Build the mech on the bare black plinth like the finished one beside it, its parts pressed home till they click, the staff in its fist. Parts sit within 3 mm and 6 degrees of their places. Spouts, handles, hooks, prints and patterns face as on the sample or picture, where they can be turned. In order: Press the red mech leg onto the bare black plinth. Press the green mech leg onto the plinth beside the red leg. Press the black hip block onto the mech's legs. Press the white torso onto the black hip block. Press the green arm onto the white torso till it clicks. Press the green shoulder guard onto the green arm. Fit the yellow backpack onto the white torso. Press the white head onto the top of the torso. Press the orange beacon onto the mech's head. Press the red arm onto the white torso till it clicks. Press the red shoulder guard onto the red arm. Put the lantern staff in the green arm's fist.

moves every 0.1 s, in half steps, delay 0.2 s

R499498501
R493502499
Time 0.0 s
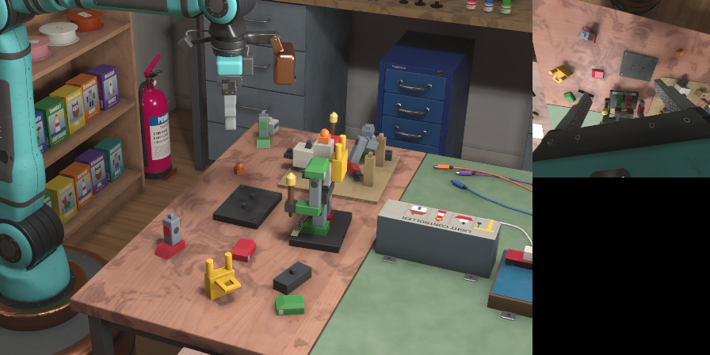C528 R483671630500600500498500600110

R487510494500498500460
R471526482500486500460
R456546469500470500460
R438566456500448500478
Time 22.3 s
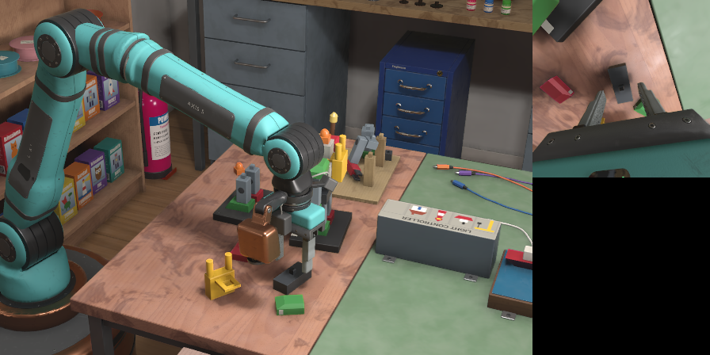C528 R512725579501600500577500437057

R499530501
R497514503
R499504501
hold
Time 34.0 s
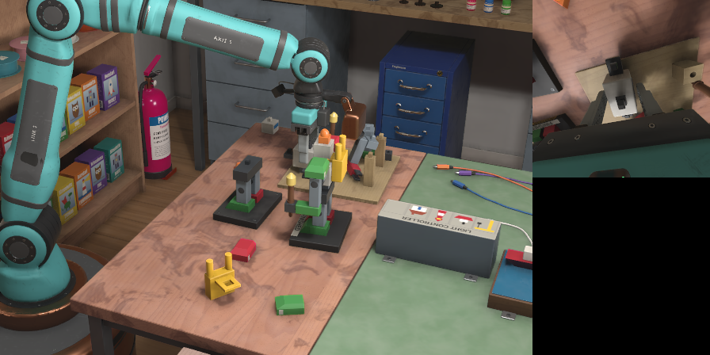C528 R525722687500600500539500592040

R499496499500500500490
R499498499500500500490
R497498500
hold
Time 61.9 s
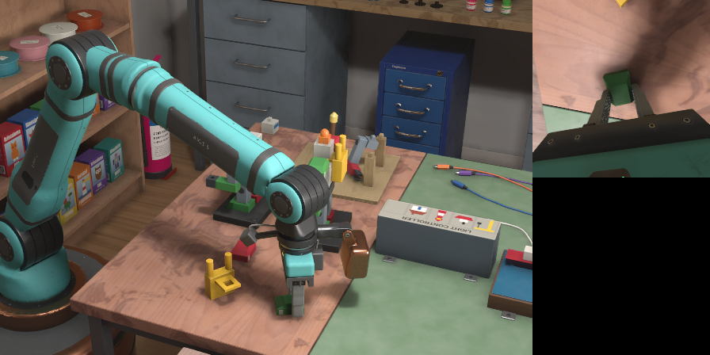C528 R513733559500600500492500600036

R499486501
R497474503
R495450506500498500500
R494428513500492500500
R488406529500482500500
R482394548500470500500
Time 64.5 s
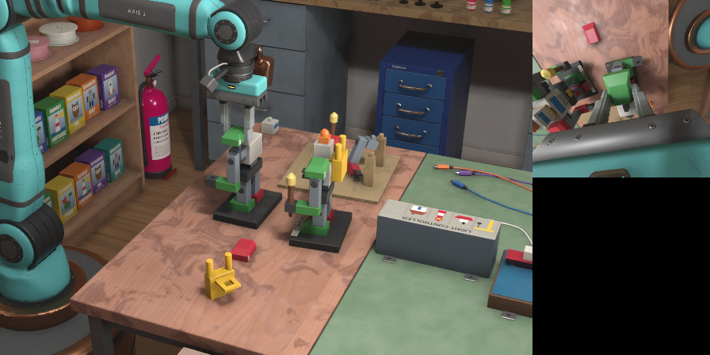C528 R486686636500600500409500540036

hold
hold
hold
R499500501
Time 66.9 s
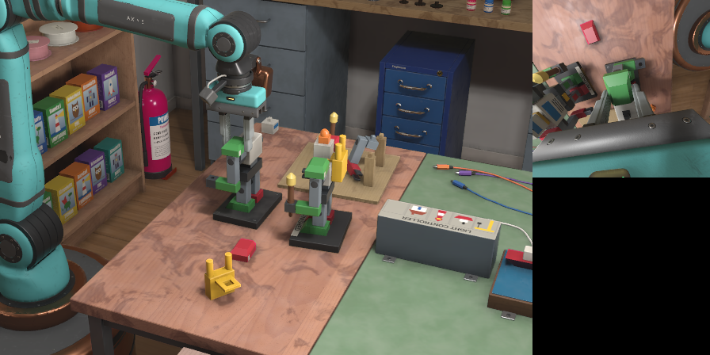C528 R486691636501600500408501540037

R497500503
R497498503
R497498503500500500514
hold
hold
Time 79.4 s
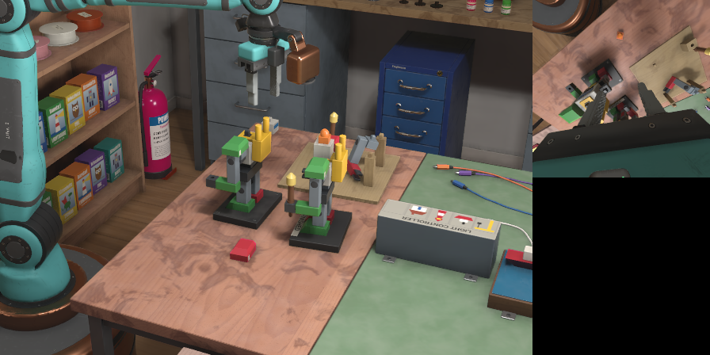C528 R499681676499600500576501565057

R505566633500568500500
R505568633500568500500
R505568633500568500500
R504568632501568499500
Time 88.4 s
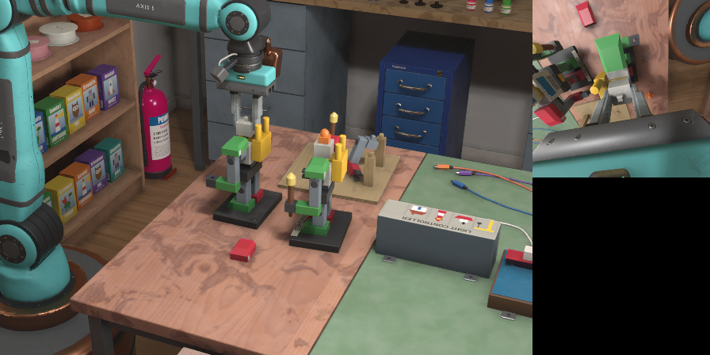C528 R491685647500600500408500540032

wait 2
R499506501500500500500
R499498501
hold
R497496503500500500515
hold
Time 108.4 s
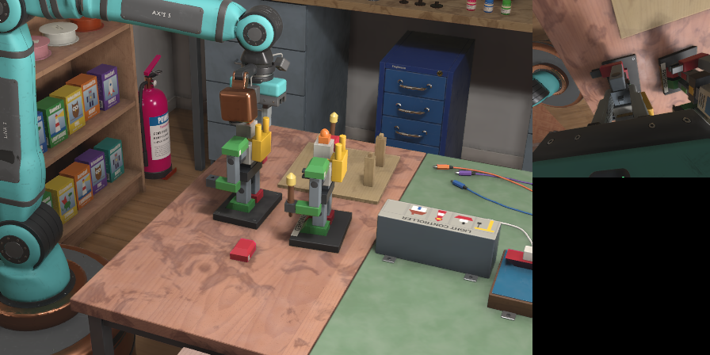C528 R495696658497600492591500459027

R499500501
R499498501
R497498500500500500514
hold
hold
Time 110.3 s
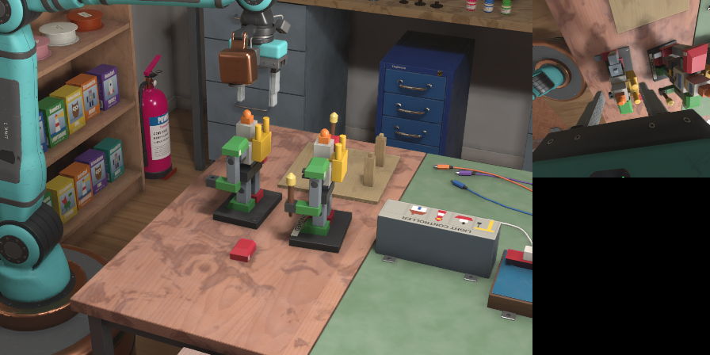C528 R495671649497600493592500460061

R482528367
R482548375503496500500
R485574393
R486594407501496499500
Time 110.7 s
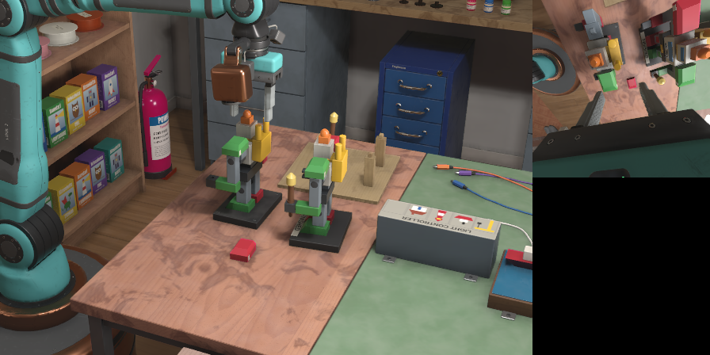C528 R492676623498600496593500463061

R488618426501496499500
R491630441503496497500
R493640459503496497500
R495638472
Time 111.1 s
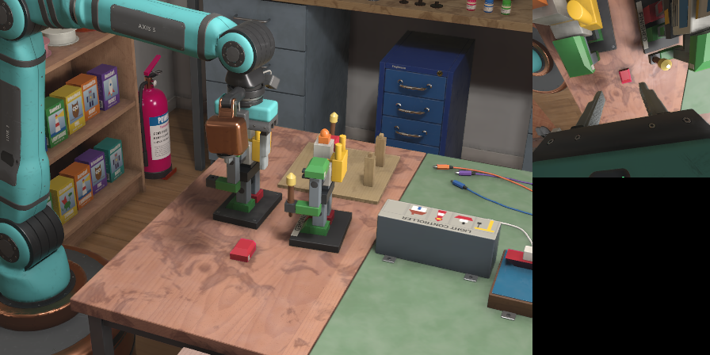C528 R490695610499600498594500465061

R496624486501498499500
R497602495
R499572499
R497546500
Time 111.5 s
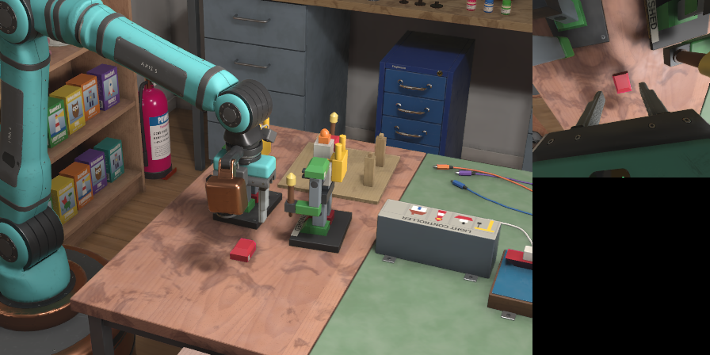C528 R490718606500600500594500467061

R499522501
R499510501
hold
hold
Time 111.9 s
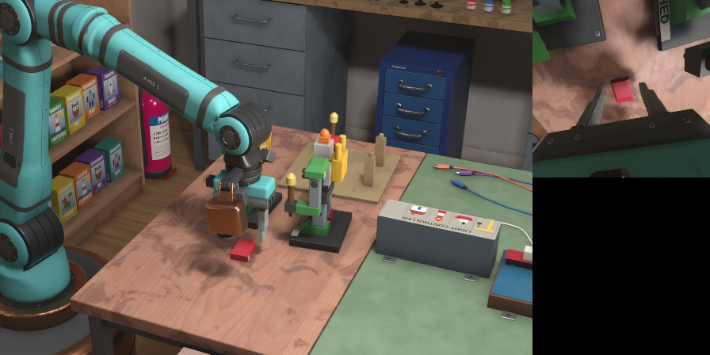C528 R490725606500600500594500466061

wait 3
R497496503
hold
hold
R497496503
hold
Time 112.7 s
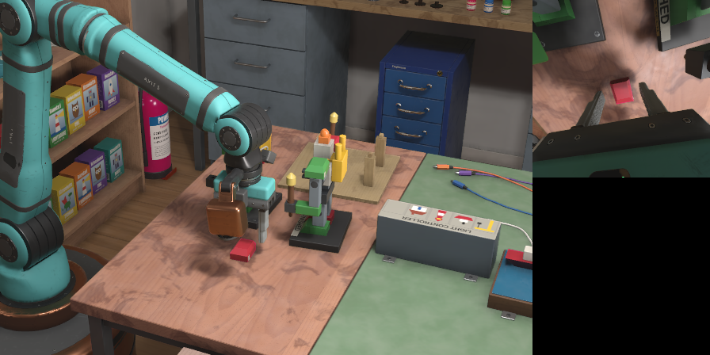C528 R490725606500600500594500466061

R499496501
hold
R499500501
R497506503
R497518503
R499530501
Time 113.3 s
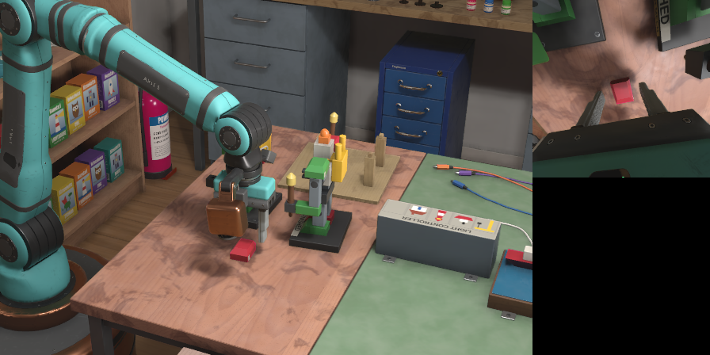C528 R490726606500600500594500466061

R499534501
R497526500
R496514502
hold
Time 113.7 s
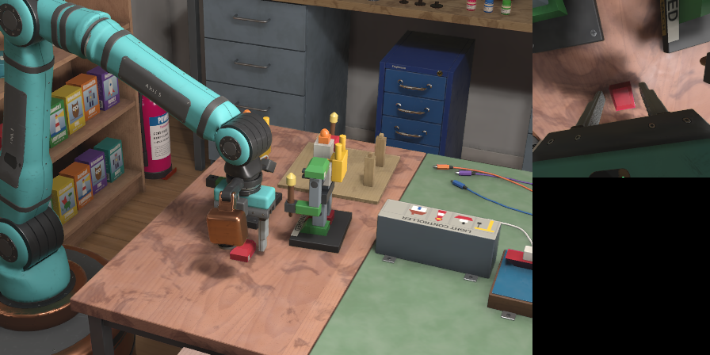C528 R490732606500600500594500466061

hold
hold
R499498501500498500460
R499498501500498500460
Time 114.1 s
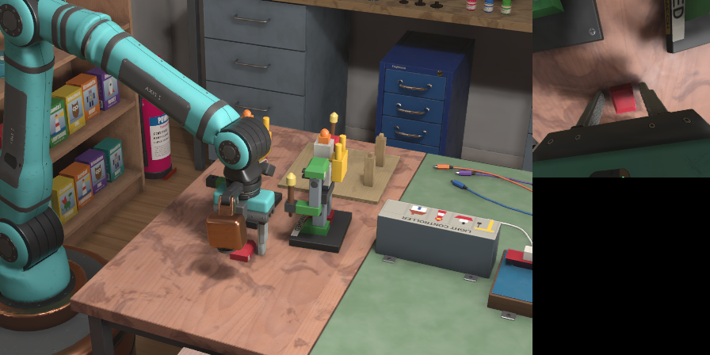C528 R489733606500600500594500466061

R499498501500500500460
R499496501500500500490
R499496501500500500490
R499496501500500500490
hold
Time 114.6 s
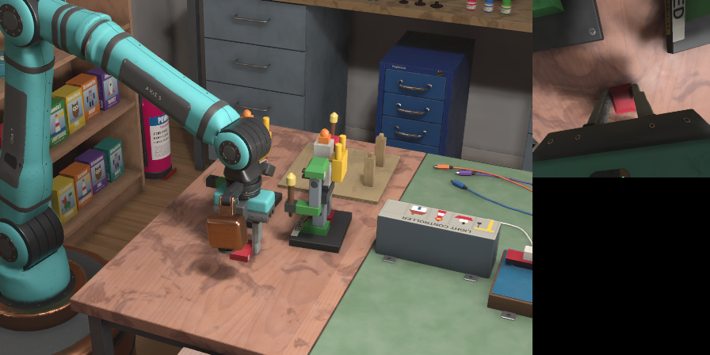C528 R490733606500600500594500467036

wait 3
R499486501
R499472501500498500500
R497446503500492500500
R499424504500480500500
R499402504500458500500
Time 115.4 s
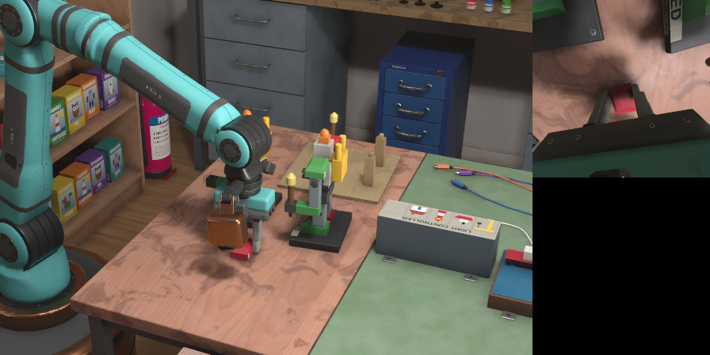C528 R490730606500600500595500468036

R499390507500436500500
R499388510500418500500
R499390513500412500500
R500394516500410500500
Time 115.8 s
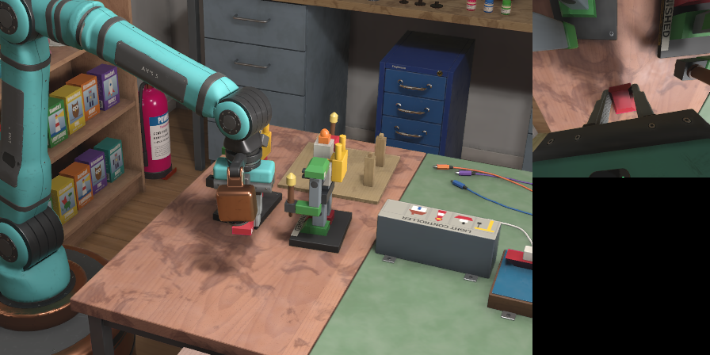C528 R490712607500600500600500497036

R500396518500408500500
R500398524500408500500
R500400530500408500500
R502402537500408500500
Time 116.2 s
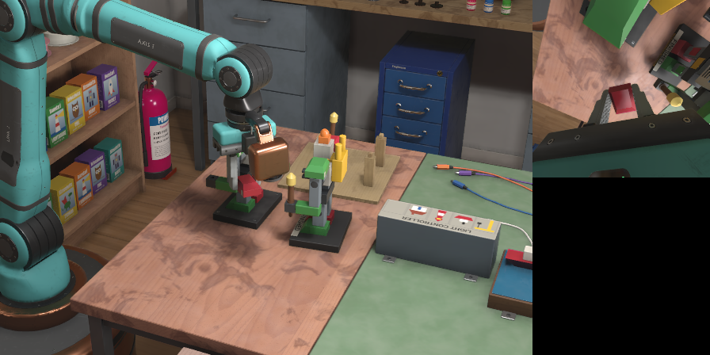C528 R490691610500600500581500559036

R501406544501408499500
R503412554501410499500
R504420565500410500500
R505434579500408500500
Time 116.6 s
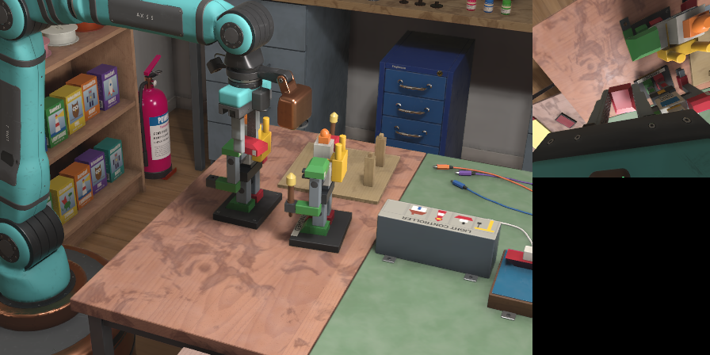C528 R491674618500600500534500594036

R507448589501408501500
R508466597501408501500
R509484601501410501500
R509504601500410500500
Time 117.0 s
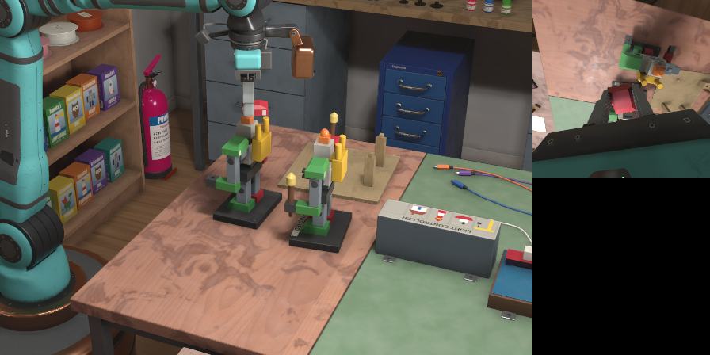C528 R492664633500600499476500597036

R509522599501410499500
R508548587501410499500
R506572572503416500500
R503586551501436501500
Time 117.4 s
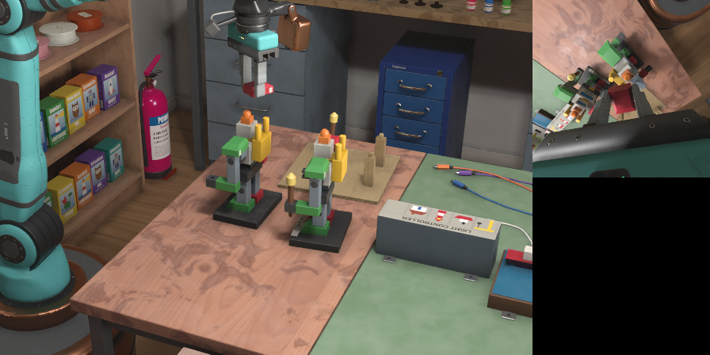C528 R494666649500600499432501573036

R500584530500458500500
R499566513500478500500
R499544504
R499524501
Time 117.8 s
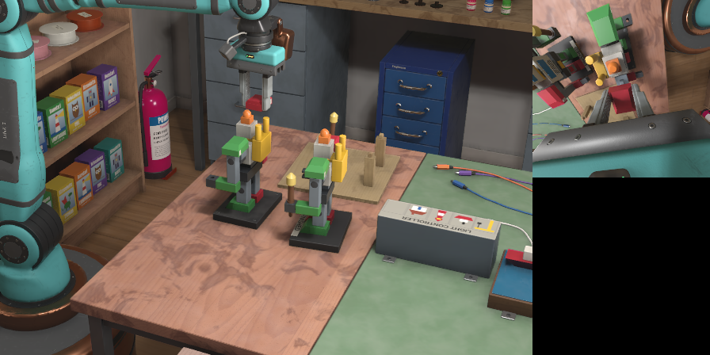C528 R495682658500600499409500541036

R499514501
hold
R497502500
hold
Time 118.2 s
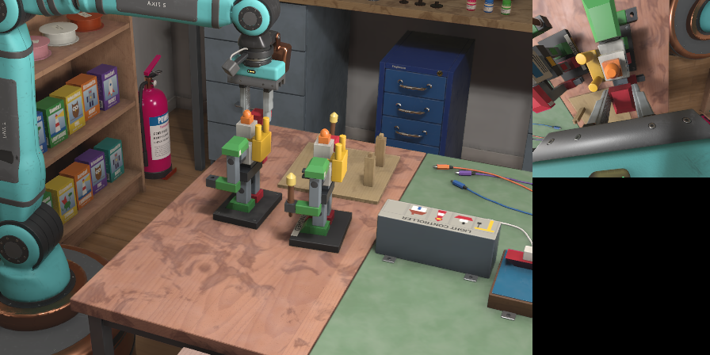C528 R495686658500600500408500540036

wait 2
R499500501
R497502500
R497508500
R497512500
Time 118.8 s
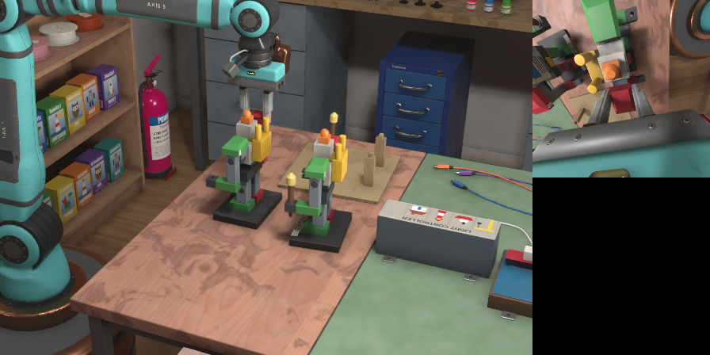C528 R495687658500600500408500540036

R499516501
R499516501
R499514501
R497512500
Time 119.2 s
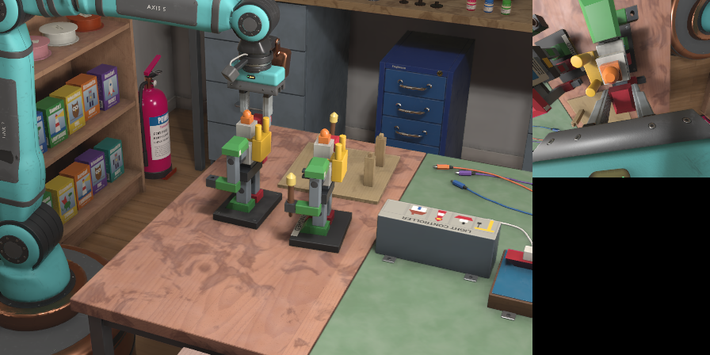C528 R495689657500600500408500540036

R497512500
R497514500
hold
hold
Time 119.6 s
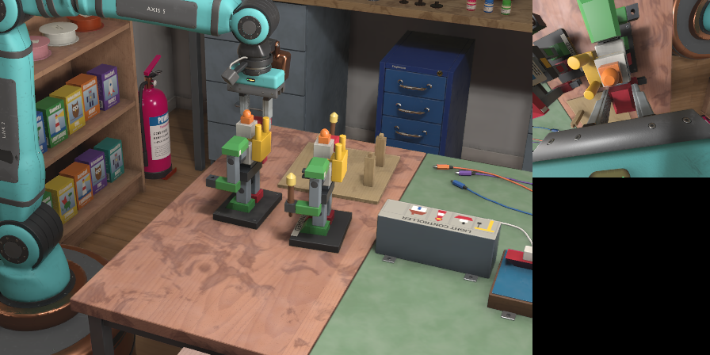C528 R495690658500600500408501540036

R497524500
R497532500
R499536499
R499540499
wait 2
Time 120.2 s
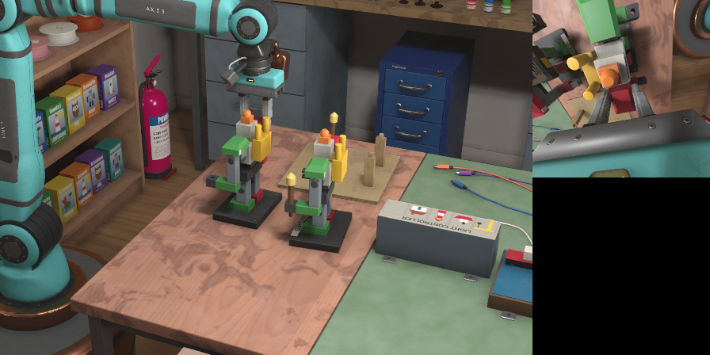C528 R495690658501600499408501540037

R497526500
R499514501500500500500
R499506501
R499498501
R499496501
R497496503499500499514
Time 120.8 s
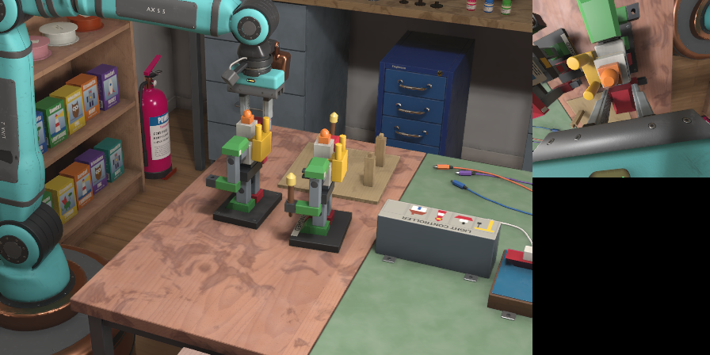C528 R495690658501600500408501540036

hold
hold
R497496500
hold
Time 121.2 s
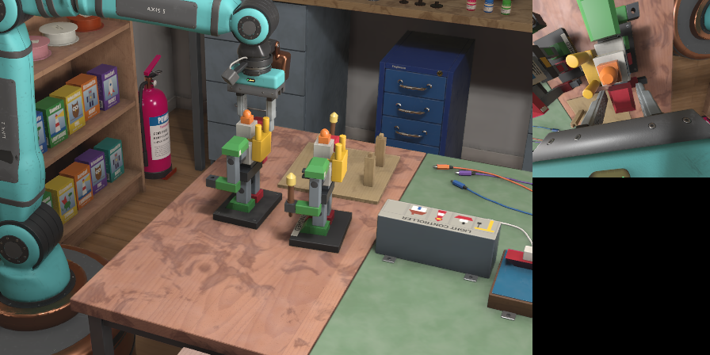C528 R495690658501600499408501540050

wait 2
R497486500
R499476501
R503462508
R513458519501498501492
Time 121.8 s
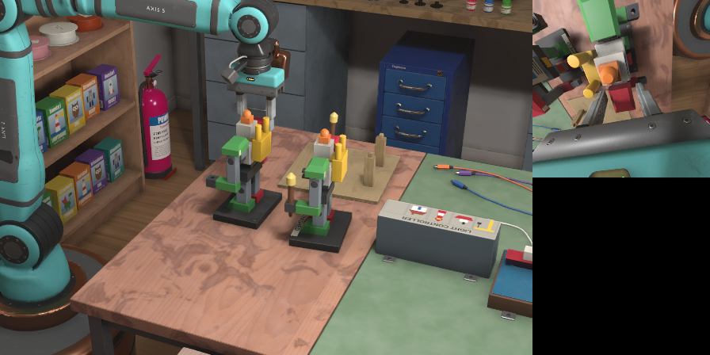C528 R495688658501600499408501540050

R531466541501494501500
R548484564501488501500
R569504588500482503500
R580518603500476503500
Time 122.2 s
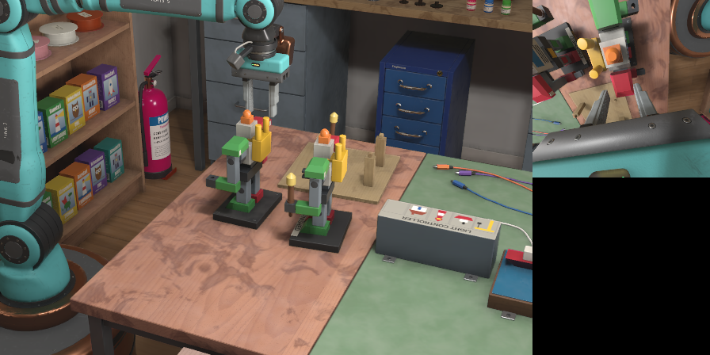C528 R502683666500600500407500536042

R588530609502474504500
R586536611502472504500
R585540612502472504500
R586542611503470503500
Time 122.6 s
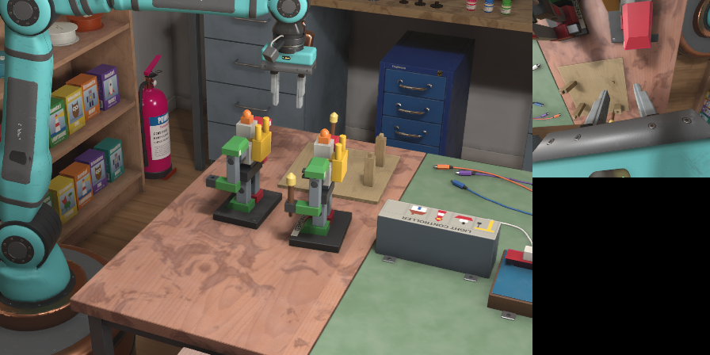C528 R516688683498600500402498522042

R585544609503472503500
R582544604503474503500
R571542592503478503500
R557538574503484503500
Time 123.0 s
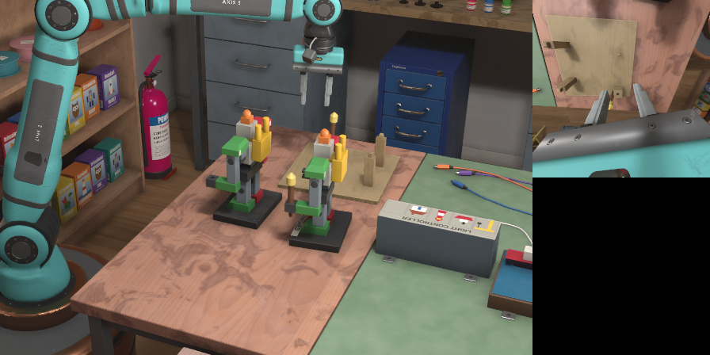C528 R532696703495600500400495504042

R537530549
R522520530
R508512512
R502506504
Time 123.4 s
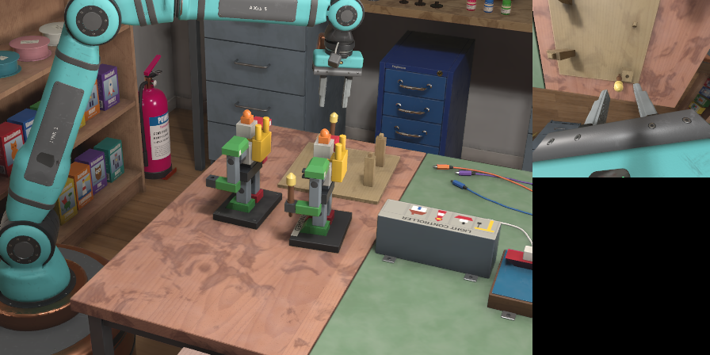C528 R541702714494600500400494497042

hold
R499500499
hold
hold
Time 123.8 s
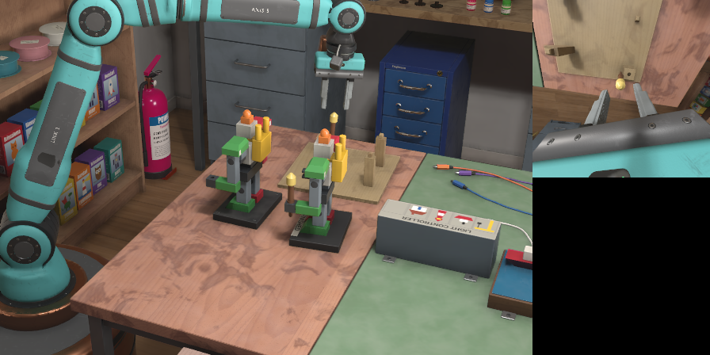C528 R541704715494600501400494497042

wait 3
R497498497
hold
hold
R499498499
hold
hold
R499506499
R499516499
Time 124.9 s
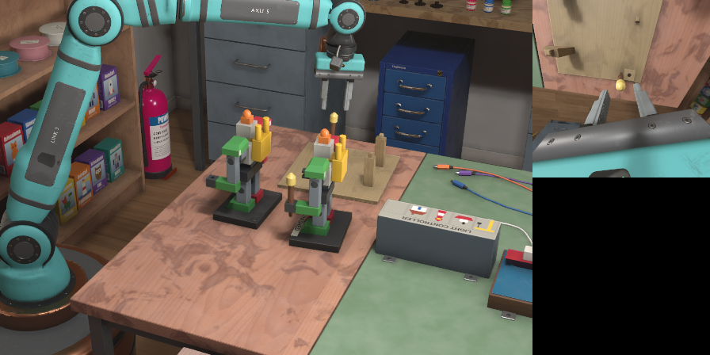C528 R541704714494600501400494497042

R497534497
R496544499
R496542499
R497530500
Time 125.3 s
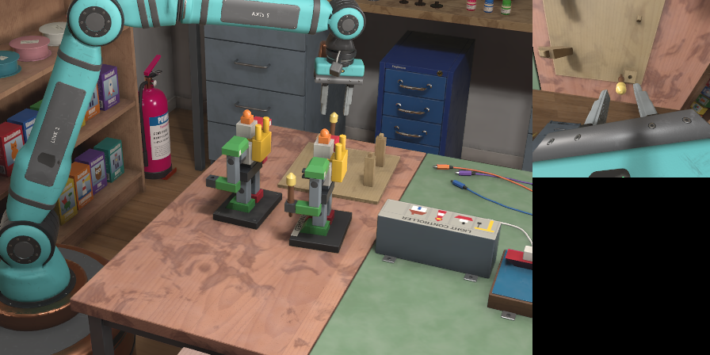C528 R541709714494600501400494497042

R497514500
hold
hold
hold
